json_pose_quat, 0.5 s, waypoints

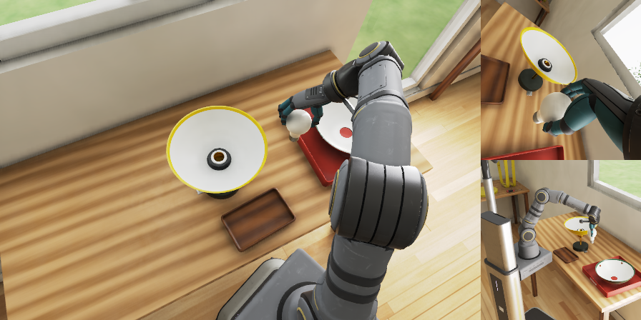R 359 -285 225, 0 0 -100, 83 55 0, 52, tips 13 8 105, 20 72 105, 5 72 105. Base. Camera 180 107 797, 32 -34 -88, -71 -70 1
{"arm": {"position": [0.359, -0.285, 0.225], "rotation": [0.003, 0.473, 0.881, -0.001], "gripper": 0.052, "thumb": [0.013, 0.008, 0.105], "index": [0.020, 0.072, 0.105], "middle": [0.005, 0.072, 0.105]}, "base": [0.000, 0.000, 0.000]}

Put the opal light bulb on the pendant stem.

{"arm": {"position": [0.409, -0.197, 0.311], "rotation": [-0.002, 0.091, 0.996, 0.002], "gripper": 0.037, "thumb": [0.014, 0.024, 0.103], "index": [0.019, 0.065, 0.105], "middle": [0.005, 0.062, 0.103]}}
